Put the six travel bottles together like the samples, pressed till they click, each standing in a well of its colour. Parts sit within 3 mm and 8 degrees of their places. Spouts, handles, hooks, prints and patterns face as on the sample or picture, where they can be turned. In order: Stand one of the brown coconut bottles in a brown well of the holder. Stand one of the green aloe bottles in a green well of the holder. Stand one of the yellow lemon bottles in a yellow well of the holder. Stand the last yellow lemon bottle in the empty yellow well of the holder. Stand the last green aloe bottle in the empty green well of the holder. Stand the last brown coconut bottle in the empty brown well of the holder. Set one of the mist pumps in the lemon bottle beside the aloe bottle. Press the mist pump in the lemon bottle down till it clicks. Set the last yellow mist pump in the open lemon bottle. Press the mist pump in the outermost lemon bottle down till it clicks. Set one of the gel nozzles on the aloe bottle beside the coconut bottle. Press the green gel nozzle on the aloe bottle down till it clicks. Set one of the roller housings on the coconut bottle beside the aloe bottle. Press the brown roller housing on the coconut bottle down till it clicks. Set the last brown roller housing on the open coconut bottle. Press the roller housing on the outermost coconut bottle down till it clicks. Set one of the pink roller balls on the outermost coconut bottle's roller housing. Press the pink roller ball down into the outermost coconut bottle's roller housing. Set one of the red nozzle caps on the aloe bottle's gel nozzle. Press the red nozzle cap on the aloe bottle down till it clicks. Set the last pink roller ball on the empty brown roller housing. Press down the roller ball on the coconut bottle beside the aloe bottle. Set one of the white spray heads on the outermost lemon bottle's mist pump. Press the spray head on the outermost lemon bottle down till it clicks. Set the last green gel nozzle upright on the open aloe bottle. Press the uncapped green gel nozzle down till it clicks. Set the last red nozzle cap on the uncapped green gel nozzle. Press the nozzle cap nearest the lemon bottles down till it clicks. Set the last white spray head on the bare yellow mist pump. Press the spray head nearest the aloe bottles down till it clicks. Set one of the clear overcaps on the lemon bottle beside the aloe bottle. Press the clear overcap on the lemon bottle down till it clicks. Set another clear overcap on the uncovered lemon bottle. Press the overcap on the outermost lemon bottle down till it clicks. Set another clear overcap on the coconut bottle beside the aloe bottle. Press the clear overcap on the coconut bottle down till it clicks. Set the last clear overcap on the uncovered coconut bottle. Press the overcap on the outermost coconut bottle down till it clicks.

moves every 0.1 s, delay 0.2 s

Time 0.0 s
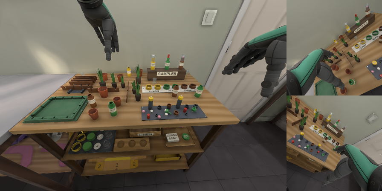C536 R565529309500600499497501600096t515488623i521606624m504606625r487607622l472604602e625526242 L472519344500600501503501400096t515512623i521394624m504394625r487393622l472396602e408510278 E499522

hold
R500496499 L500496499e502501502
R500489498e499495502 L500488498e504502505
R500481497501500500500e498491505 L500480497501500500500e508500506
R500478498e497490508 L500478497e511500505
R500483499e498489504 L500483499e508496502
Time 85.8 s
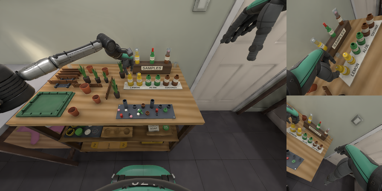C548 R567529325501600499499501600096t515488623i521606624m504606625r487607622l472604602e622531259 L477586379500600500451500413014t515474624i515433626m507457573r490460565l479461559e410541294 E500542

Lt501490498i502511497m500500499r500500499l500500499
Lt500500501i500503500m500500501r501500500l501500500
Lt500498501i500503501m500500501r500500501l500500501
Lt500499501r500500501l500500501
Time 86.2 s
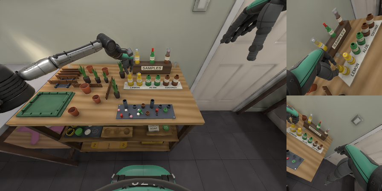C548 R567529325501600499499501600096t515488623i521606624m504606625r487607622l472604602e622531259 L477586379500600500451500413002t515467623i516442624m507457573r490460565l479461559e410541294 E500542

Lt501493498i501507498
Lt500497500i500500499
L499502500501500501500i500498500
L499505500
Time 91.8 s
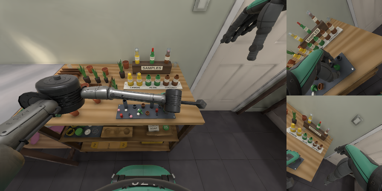C548 R567529325501600499499501600096t515488623i521606624m504606625r487607622l472604602e622531259 L529608324500600500488500401020t515477624i515429625m507456574r490460566l479461560e441553300 E500542

L500501500
hold
hold
Lt500495500i500505500
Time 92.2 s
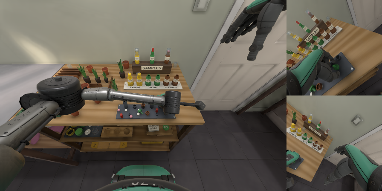C548 R567529325501600499499501600096t515488623i521606624m504606625r487607622l472604602e622531259 L529609324501600500488500401020t515477624i515429625m507456574r490460566l479461560e441553300 E500542

Lt500489500i500510500
Lt500497500i500504500
Lt501495499i501505499m500500498r500500498l500500498
Lt501492498i501508498m500500497r500500497l501500497
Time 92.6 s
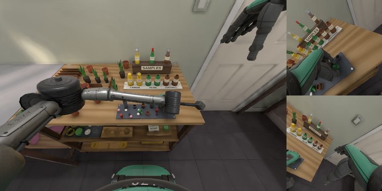C548 R567529325501600499499501600096t515488623i521606624m504606625r487607622l472604602e622531259 L529609324501600500488500401010t515471624i515435625m507456574r490460566l479461560e441553300 E500542

Lm500500497r500500497
L499495503500501500500m500500497r500500497l501499497
L499486510500502500500t500492498i501507498m500500497r500500497e497489503
L498479522500504500500m500500497r500500497l500500498
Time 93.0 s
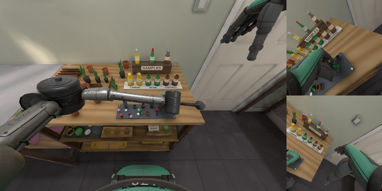C548 R567529325501600499499501600096t515488623i521606624m504606625r487607622l472604602e622531259 L529608324500600500488500401008t515469624i515437625m507456571r490460563l479461557e440553300 E500542

L496477535500505500500m500500497r500500497l500500498
L495478543500505500500
L495478547500505500500m500500497r500499497l500499498
L495480547500505499500e500486502
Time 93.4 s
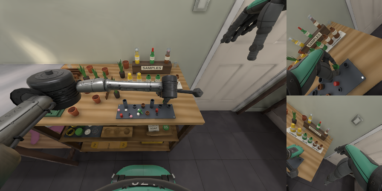C548 R567529325501600499499501600096t515488623i521606624m504606625r487607622l472604602e622531259 L528599338500600500481500402008t515469624i515437625m507456567r490460559l479460554e438547301 E500542

L495481547501505499500m500500497l500499498
L495482547501505500500
L495484547500505500500m500499498r499499499l500499499
L495486545500505500500
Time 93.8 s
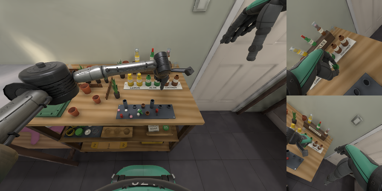C548 R567529325501600499499501600096t515488623i521606624m504606625r487607622l472604602e622531259 L526591358500600499474500403008t515469624i515437625m507456564r490459557l479459552e440543302 E500542

L496489541501505500500
L497493534501505499500r500498499
L497498526501505499500
L498501516501504500500
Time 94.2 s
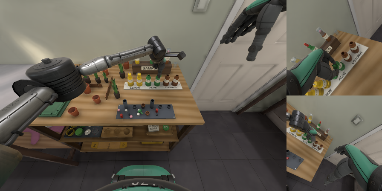C548 R567529325501600499499501600096t515488623i521606624m504606625r487607622l472604602e622531259 L524586376501600499467499406008t515469624i515437625m507455563r490458556l478458551e446541303 E500542

hold
hold
hold
hold
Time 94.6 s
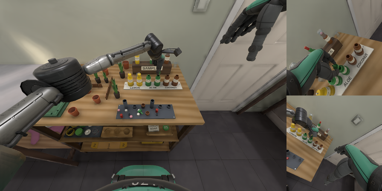C548 R567529325501600499499501600096t515488623i521606624m504606625r487607622l472604602e622531259 L523587380501600500463500407008t515469624i515437625m507455563r490457556l478458551e449541302 E500542

L500503500501501500500
L500506500
L500508500e499500500
L500508500
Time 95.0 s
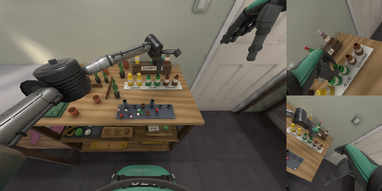C548 R567529325501600499499501600096t515488623i521606624m504606625r487607622l472604602e622531259 L523588380500600500462501407008t515469624i515437625m507455563r490457556l478458551e448542302 E500542

L499506500
L500505500
hold
hold
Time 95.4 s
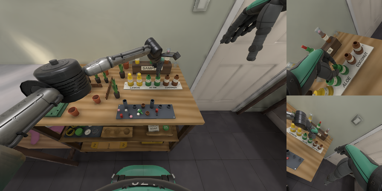C548 R567529325501600499499501600096t515488623i521606624m504606625r487607622l472604602e622531259 L523591380501600501462501407008t515469624i515437625m507455563r490457556l478458551e448542302 E500542

hold
L500500499t501494499i501505499
L500499499t500498500i500502500
Lt500501500i500499500
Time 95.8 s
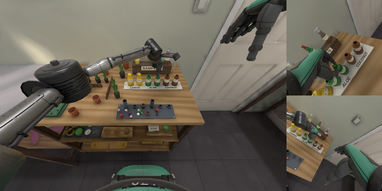C548 R567529325501600499499501600096t515488623i521606624m504606625r487607622l472604602e622531259 L523591380501600501462501407008t515469624i515437625m507455563r490457556l478458551e448542302 E500542

L500498500t500502500
L500494500t500502500i500498500
L500491500t500502500i500498500
L499491500t500502500i500498500
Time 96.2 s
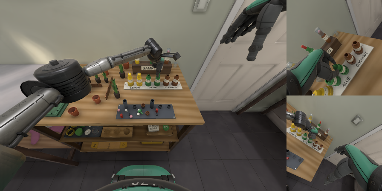C548 R567529325501600499499501600096t515488623i521606624m504606625r487607622l472604602e622531259 L523590380500600500462501407011t515471624i515435625m507455563r490457556l478458551e448542302 E500542

L499492500t500503500i500498500m500501505r500502504l500501501
L500495500i500498500m500502507r500501503l501502505
Lt500502500m499502507r500502507l500501504
Li500499500m499500502r500500504l500501502
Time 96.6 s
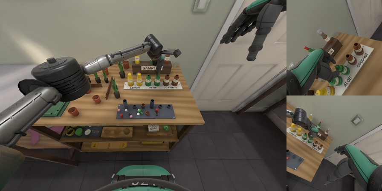C548 R567529325501600499499501600096t515488623i521606624m504606625r487607622l472604602e622531259 L523587380501600501462501407015t515474624i515432625m507457567r490458559l478460553e448540303 E500542

Lm500500502r500500504l500500502
Lt501497500i500502500m500499504r500501504l501501504
Lt500495500i500508500
Lt500495500i500510500
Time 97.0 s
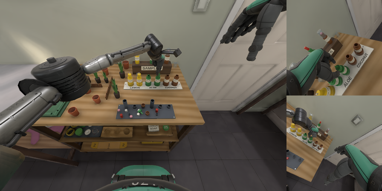C548 R567529325501600499499501600096t515488623i521606624m504606625r487607622l472604602e622531259 L523587380501600501462501407014t515473624i515432625m506457573r490460565l479461558e448540303 E500542

Lt500496500i500505500l500500501
Lt500496500i500503500
Lt500496500
Lt500497499i500504499
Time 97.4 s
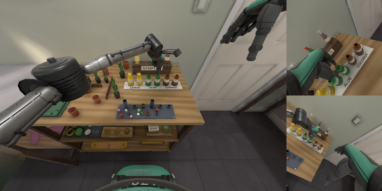C548 R567529325501600499499501600096t515488623i521606624m504606625r487607622l472604602e622531259 L523587380501600501462501407006t515468624i515440625m506456574r490460566l479461559e448540303 E500542

Lt501490497i502512496m500500498r500499498l500500498
Lt500498500i500502500m500500501r500499500l501500500
L500501500500500501500t501494498i501505498m500500499r500500498l500500499
L500504500t501488496i502511496m500500497r500500497l501500497
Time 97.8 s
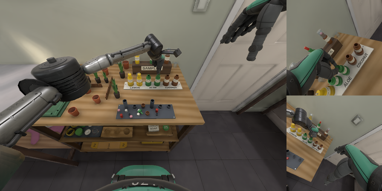C548 R567529325501600499499501600096t515488623i521606624m504606625r487607622l472604602e622531259 L523587380500600500462501407000t515464624i516444625m506456574r490459565l479461559e448540303 E500542

L500507500t501491497i502509497l501500497
L500510499t500493498i501507497m500500497r500500497l501499497
L499514499t501494498i501506498m500500497r500500497l500500498
L499519500t501495499i501505499m500500497l500500498
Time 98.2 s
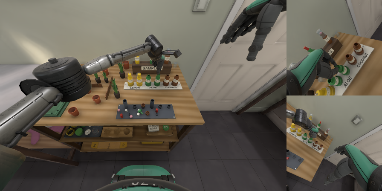C548 R567529325501600499499501600096t515488623i521606624m504606625r487607622l472604602e622531260 L523588380500600501462501407000t515462623i517445624m506456570r490460562l479460555e449541303 E500542

L499522500t501494498i501506498m500500497r500500497l500500498
L499525500t501493498i501508497m500500497l500499498
Li501507498m500500497r500499497l500499498
Lt502490497i502509497m500500497
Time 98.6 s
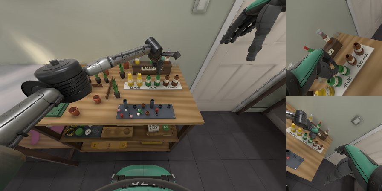C548 R567529325501600500499500600096t515488623i521606624m504606625r487607622l472604602e623531260 L524589381501600503462503407000t515463623i517446624m506456567r490460559l479460553e449542304 E500542

L499517499t502487496i502512496l500499499
L499510499m500499498r499499499
L499505500t502487496i502513495l500499499
L499502500498500501500t502489496i502512495r500499499
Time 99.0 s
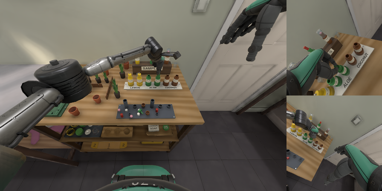C548 R567529325501600499499501600096t515488623i521606624m504606625r487607622l472604602e622531260 L523588380500600502462502407000t515462623i516445624m507455563r490458557l478459551e449542303 E500542

L499501499t502491497i502509496r500498499
Lt501492498i501508497
L500502500t501493498i501507498
hold
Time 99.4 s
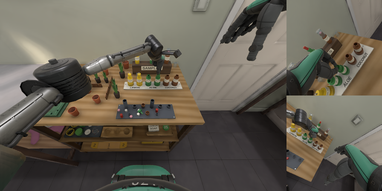C548 R567529325501600499499501600096t515488623i521606624m504606625r487607622l472604602e622531259 L523588380500600500462500407000t515462623i517445624m507455563r490457556l478458551e449541303 E500542

Lt501494498i501507498
Lt501496499i501505498
Lt500499500i500502500
L500501500t500501500i500499500
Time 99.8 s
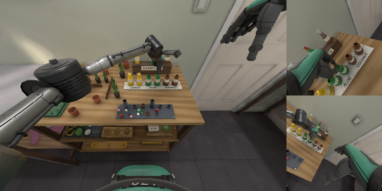C548 R567529325501600499499501600096t515488623i521606624m504606625r487607622l472604602e622531259 L523588380500600500462500407000t515462623i516445624m507455563r490457556l478458551e449541303 E500542

Lt500501500i500499500
L500498500t500502500i500498500
L500488499t500502500i499497500
L498478497500499500500t500506500i499493500m500500502r500501501l500501501e496487502
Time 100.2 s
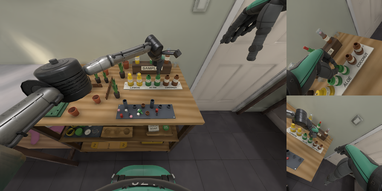C548 R567529325501600499499501600096t515488623i521606624m504606625r487607622l472604602e622531259 L523588380500600500462500407000t515464623i516443625m507455563r490457556l478458551e449541302 E500542

L491477483500492500500t500511501i499489501r500501502
L483483467500486500500t500510501i499490501m500501507r500502506l500501504
L479490458500483500500t500507501m500503506r500501504
L477496456499482500500i500497500m500501506r500501506l501501506
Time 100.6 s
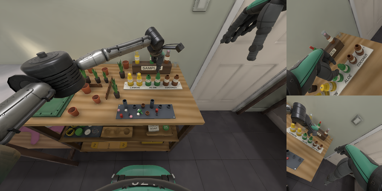C548 R567529325500600499499501600096t515488623i521606624m504606625r487607622l472604602e622531259 L520579373500600501472500404015t515474624i515432626m507456566r490458558l478460552e441537303 E500542

L477501455499482500500m500500505r500501505e472498496
L478505455499482501500r500502503l501501504e477499496
L478509456499482501500r500500502e482502496
L478513457499482501500r500500501
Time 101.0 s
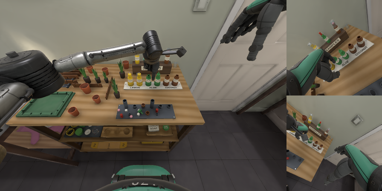C548 R567529325500600499499501600096t515488623i521606624m504606625r487607622l472604602e622531259 L510579354500600501498501400019t515477625i515429626m507457573r490460565l479461559e429536301 E500542

L479519459499482500500
L481526462499482500500
L486531470499482501500
L490533479499482501500e507515500
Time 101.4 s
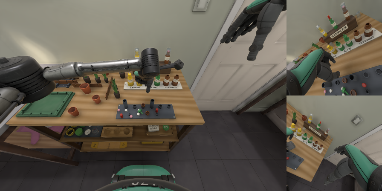C548 R567529325501600499499501600096t515488623i521606624m504606625r487607622l472604602e622531259 L502587337501600501524501403019t515477625i515429626m507457574r490460566l479461559e423541299 E500542

L495530488499482501500e511515501
L498522495500484501500
L500512498500490500500
L500504499
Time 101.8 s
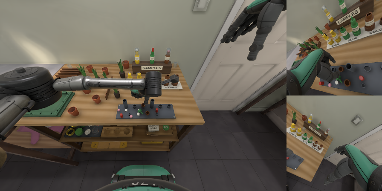C548 R567529325501600499499501600096t515488623i521606624m504606625r487607622l472604602e622531259 L499599331500600501548501412019t515477625i515429626m507457574r490460566l479461559e427547299 E500542

hold
hold
L499506501
L499511501
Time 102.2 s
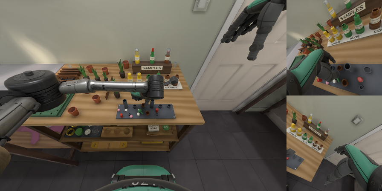C548 R567529325501600499499501600096t515488623i521606624m504606625r487607622l472604602e622531259 L499600331500600501551500414019t515477625i515429626m507457574r490460566l479461559e427548299 E500542

L499514501
L500514500
L500512499
L500508499
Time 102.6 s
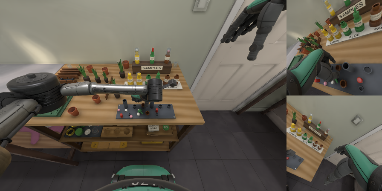C548 R567529325501600499499501600096t515488623i521606624m504606625r487607622l472604602e622531259 L499606331500600500551500414019t515477625i515429626m507457574r490460566l479461559e427551299 E500542

L500504500
hold
hold
hold
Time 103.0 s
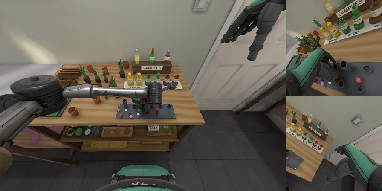C548 R567529325501600499499501600096t515488623i521606624m504606625r487607622l472604602e622531259 L499607331500600500551500414019t515477625i515429626m507457574r490460566l479461559e427552298 E500542

Lt501494500i500506500
Li500511500
Lt500495500i500506500
Lt500495500i500506500
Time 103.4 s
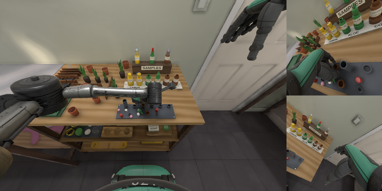C548 R567529325501600499499501600096t515488623i521606624m504606625r487607622l472604602e622531259 L499607331500600500551500414012t515473625i515435626m507457574r490460566l479461559e427552298 E500542

Lt500498499i500504499
Lt500495498i501508497m500500498r500500498l500500498
L500493500500501500500m500500497r500500497
L501481501500503500500t501492498i501507498m500500497r500500497l501500497
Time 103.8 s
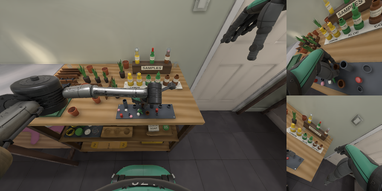C548 R567529325501600499499501600096t515488623i521606624m504606625r487607622l472604602e622531259 L499607331500600500551500414009t515472624i515439625m507457573r490460565l479461559e427552299 E500542

L506470508500508500500i501506499m500500497r500500497e499482504
L515465518500513500500m500500497r500500497l501499498e505476506
L523468527500516500500i501507498m500500497r500500497l500500498
L528475533500517500500m500500497l500500498
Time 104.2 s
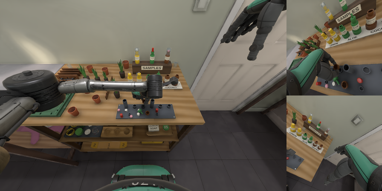C548 R567529325501600499499501600096t515488623i521606624m504606625r487607622l472604602e622531259 L502597335500600500541500409008t515471624i516439626m507456569r490460561l479461556e428545300 E500542

L530481536500517500500t501492499i501508498m500500497r500499498l500499498
L531485538500516500500t501491498i501509498m500500497
L532488538501516499500t501490498r500499498l500499498
L532491538501517499500m500499498
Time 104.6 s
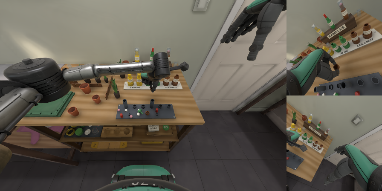C548 R567529325501600499499501600096t515488623i521606624m504606625r487607622l472604602e622531259 L514588350499600499518500402008t515471624i515439626m507456566r490459559l479460553e436540302 E500542

L532493539501517499500r499499498l500499498e530494501
L532495540501517499500e536494500
L531498538501517499500
L529501534501517499500t501491498m500500499r500498499
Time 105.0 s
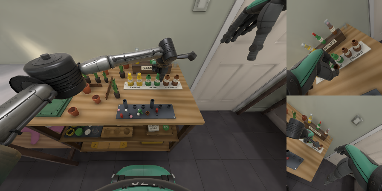C548 R567529325501600499499501600096t515488623i521606624m504606625r487607622l472604602e622531259 L528585366499600499493499400008t515470624i515439626m507455564r490458557l478459551e450538303 E500542

L523504528501517499500
L516506520501517499500
L509506512501513499500
L504503505
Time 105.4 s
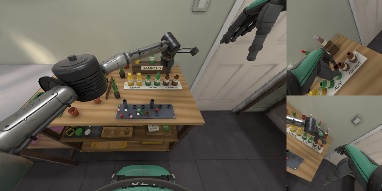C548 R567529325501600499499501600096t515488623i521606624m504606625r487607622l472604602e622531259 L537586378500600499468499405008t515470624i515439626m507455563r490457556l478458551e465538300 E500542

hold
L500501500501500500500
hold
L500501500501500500500
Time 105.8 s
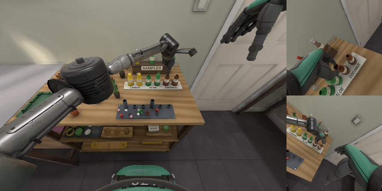C548 R567529325501600499499501600096t515488623i521606624m504606625r487607622l472604602e622531259 L539586380500600500463500407008t515470624i515439626m507455563r490457556l478458551e467539299 E500542

L500502500502500499500
L499502501502500499500
L498503501502500499500
L499504500502500499500
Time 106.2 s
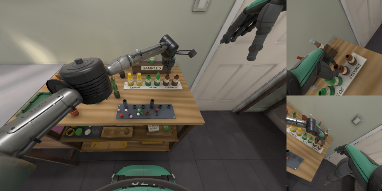C548 R567529325501600499499501600096t515488623i521606624m504606625r487607622l472604602e622531259 L538587380501600502463503407008t515470624i515439626m507455563r490457556l478458551e465540300 E500542

L500507500
L500507500
L500506500
L500504500
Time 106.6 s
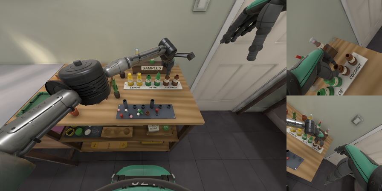C548 R567529325501600499499501600096t515488623i521606624m504606625r487607622l472604602e622531259 L538590380502600504463505407008t515470624i515439626m507455563r490457556l478458551e464541300 E500542

hold
hold
Lt500494499i501507498
L500499500t500498499i500502499
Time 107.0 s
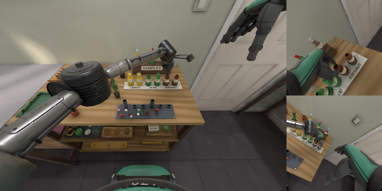C548 R567529325501600499499501600096t515488623i521606624m504606625r487607622l472604602e622531259 L538591380502600504463505407008t515470624i515439626m507455563r490457556l478458551e464542300 E500542

Lt500501500i500499500
L500498500t500501500i500499500
L500495500t500502500i500498500
L500491500t500502500i499498500
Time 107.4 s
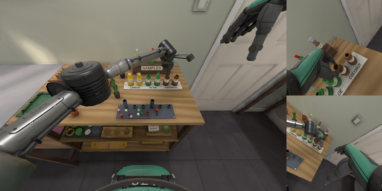C548 R567529325501600499499501600096t515488623i521606624m504606625r487607622l472604602e622531259 L538591380502600504463504407011t515472625i515437626m507455563r490457556l478458551e464542300 E500542

L500490499t500505500i499493500m500500502r500501501l500501501
L499491499t500503500i500494500r500500503l501502503
L500492500499500501500t500501500m499501507r500501504l500502505
L500494500498500501500i500500499m499500506r500503505l500501503
